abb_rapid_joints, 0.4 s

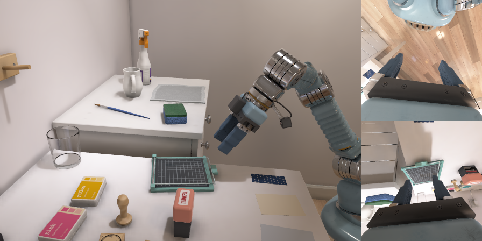R joints 19 23 46 64 -63 83 50, 613 -339 842, 47 -32 -82, 57 82 0, 54. L joints -61 12 -10 71 -11 113 48, 310 32 904, 0 0 -100, 0 100 0, 94. Torso joints 193. Camera 1093 100 1179, -57 -72 -40, -79 61 2
T_ROB_R: MoveAbsJ [19.4,22.9,46.1,64.1,-62.8,83.4,49.6], vmax, fine, tool0;
T_ROB_R: g_MoveTo 54.0;
T_ROB_L: MoveAbsJ [-60.8,11.6,-9.9,71.0,-11.5,112.9,47.8], vmax, fine, tool0;
T_ROB_L: g_MoveTo 94.0;
Set_torso [193.2];

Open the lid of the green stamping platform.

T_ROB_R: MoveAbsJ [19.4,22.7,46.1,64.1,-62.7,83.5,49.5], vmax, fine, tool0;
T_ROB_L: MoveAbsJ [-60.9,11.6,-9.9,70.7,-11.5,113.3,47.9], vmax, fine, tool0;
